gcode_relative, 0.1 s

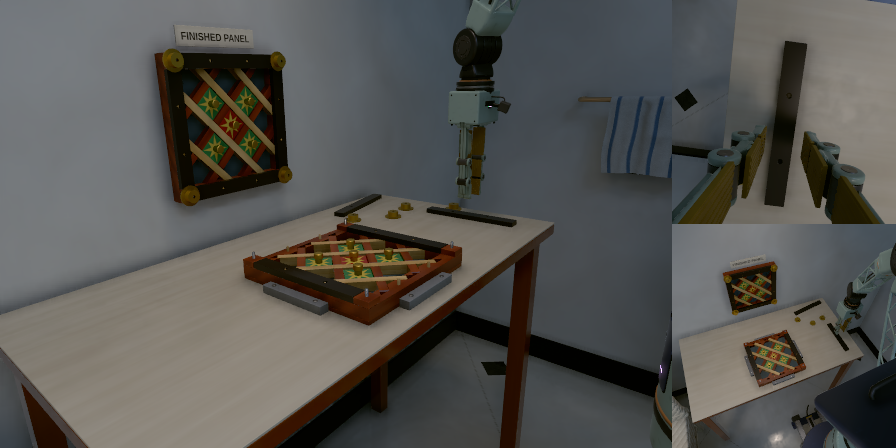R 624 -244 84, 0 0 -100, 0 100 0, 43. Base. Camera 92 876 359, 64 -71 -29, -75 -66 -3

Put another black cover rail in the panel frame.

G91 G1 X-0.1 Y0.0 Z-10.0 A0.1 B0.0 C0.3 S43.4
